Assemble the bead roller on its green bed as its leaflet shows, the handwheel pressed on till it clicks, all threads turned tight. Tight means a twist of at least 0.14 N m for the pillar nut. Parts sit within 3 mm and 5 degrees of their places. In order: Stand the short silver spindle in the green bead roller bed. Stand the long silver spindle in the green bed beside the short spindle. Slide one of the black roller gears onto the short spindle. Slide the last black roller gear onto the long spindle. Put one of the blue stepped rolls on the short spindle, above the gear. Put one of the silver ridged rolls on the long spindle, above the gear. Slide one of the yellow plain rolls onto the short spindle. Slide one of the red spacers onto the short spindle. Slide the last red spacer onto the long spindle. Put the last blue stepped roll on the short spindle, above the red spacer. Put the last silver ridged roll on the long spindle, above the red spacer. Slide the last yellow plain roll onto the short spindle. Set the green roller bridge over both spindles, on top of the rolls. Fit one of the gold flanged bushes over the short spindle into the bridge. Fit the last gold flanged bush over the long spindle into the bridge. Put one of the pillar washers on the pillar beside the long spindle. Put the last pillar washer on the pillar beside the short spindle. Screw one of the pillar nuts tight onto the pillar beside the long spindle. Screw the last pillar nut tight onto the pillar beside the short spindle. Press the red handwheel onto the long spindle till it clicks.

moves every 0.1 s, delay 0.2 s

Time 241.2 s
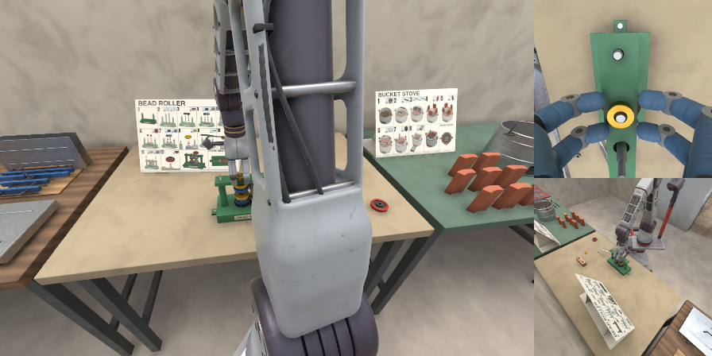C537 R478599381500600500485500599030t518475631i518522631m482521630r482478631e501476311 E444537

Rt500503499i500498499m500498499r500502499
R500497500t500505499i500494498m500494498r500505498
R500491500t500507497i500492496m500491496r500508496
R502482501t500501501i500501501m500501501r500499501
R505474503i500504502
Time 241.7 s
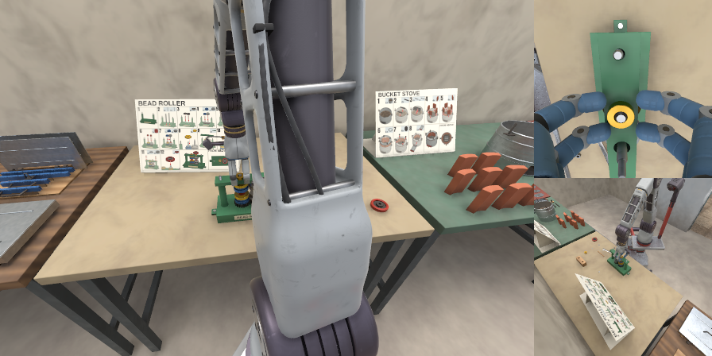C537 R478598381500600500485500599023t518479630i518518629m482518629r482481629e501476310 E444537

R515473508
R530480516m500503501
R543491524
R550500528
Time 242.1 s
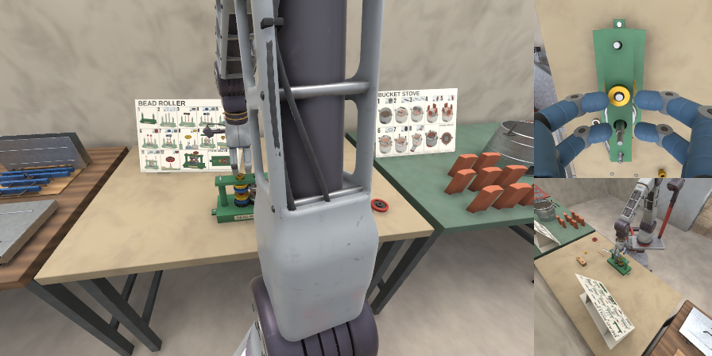C537 R483588383500600500485500599025t518479631i518520631m482520630r482480631e504474307 E444537

R553508529
R554512529
R553515529
R553517529
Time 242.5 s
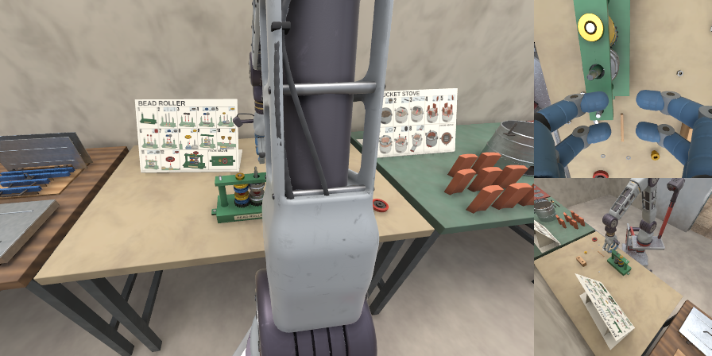C537 R504589395499600500485500599025t518479631i518521631m482521631r482479631e510477316 E444537

R552519529
R551521528
R551523528
R551524528
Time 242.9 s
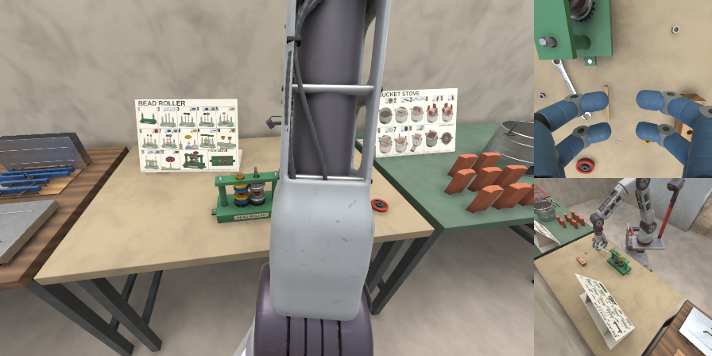C537 R526596407499600500485500599025t518479631i518521631m482521631r482479631e518484329 E444537

R550525527
R548527527
R544528524
R538527521
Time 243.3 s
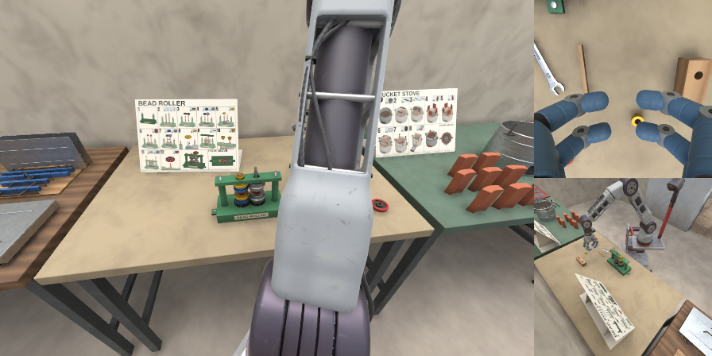C537 R547607418499600500485500599025t518479631i518521631m482521631r482479631e529494343 E444537

R527522515
R515518509
R507511504
hold
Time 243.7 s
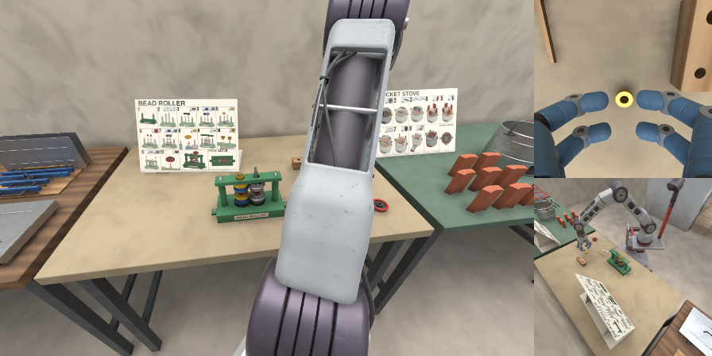C537 R562617426499600500485500599025t518479631i518521631m482521631r482479631e537504351 E444537

hold
hold
hold
R500507499
R500514498
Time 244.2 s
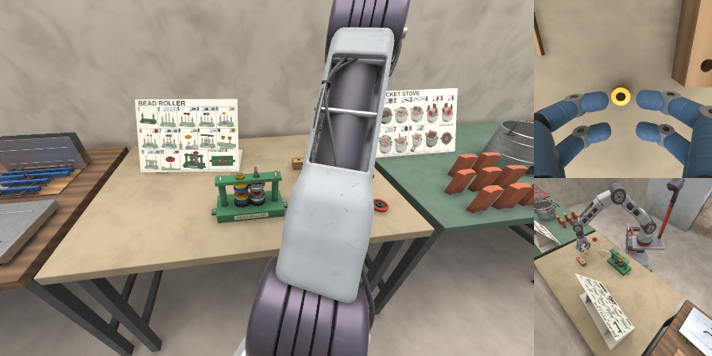C537 R563619427500600500485500599025t518479631i518521631m482521631r482479631e537504352 E444537

R500522498
R500525499
R500524500
R500518500
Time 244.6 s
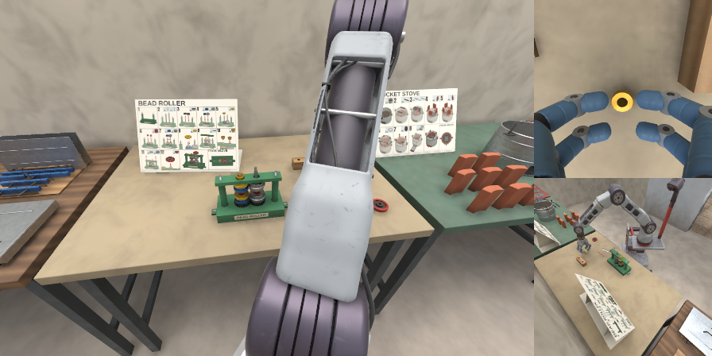C537 R563626426500600500485500599025t518479631i518521631m482521631r482479631e538508354 E444537

R500509500
R500503500
hold
hold
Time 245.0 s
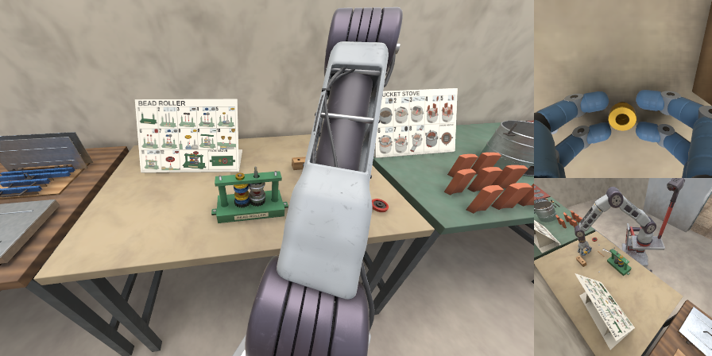C537 R563632426500600500485500599025t518479631i518521631m482521631r482479631e539510356 E444537

Rt500505500i500496500m500497500r500504500
Rt500506500i500495500m500495500r500505500
Ri500495500r500505500
Rt500504500i500495500m500495500r500505500
Ri500495500m500495500r500505500
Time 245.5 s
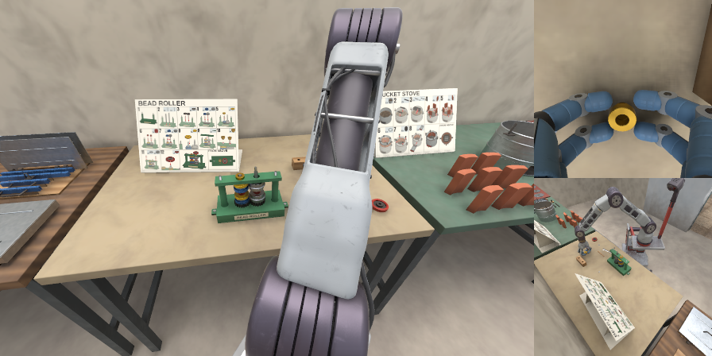C537 R563632426500600500485500599016t518484631i518517631m482517631r482483631e539510356 E444537

Rt500502500i500495500m500495500r500505500
Rt500503500i500495500m500495500r500505500
Rt500504500i500495500m500495500r500505500
Rt500504500i500495500m500495500r500505500
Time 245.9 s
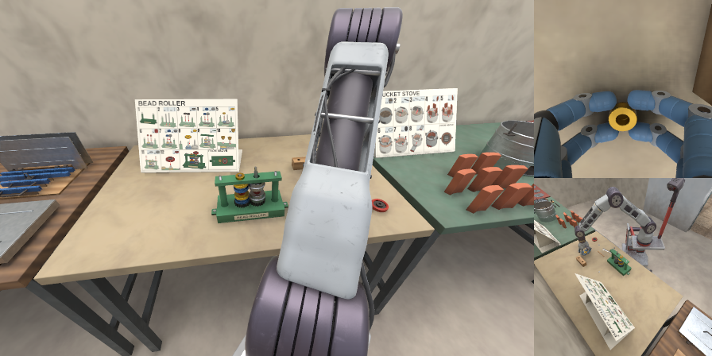C537 R563632426500600500485500599008t518487631i518511631m482512631r482489631e539510356 E444537

Rt500502500i500500499m500495500r500500499
Rt500498499m500495499
Rt500501498i500496498m500497498r500504498
Rt500504497i500493497m500495496r500508496
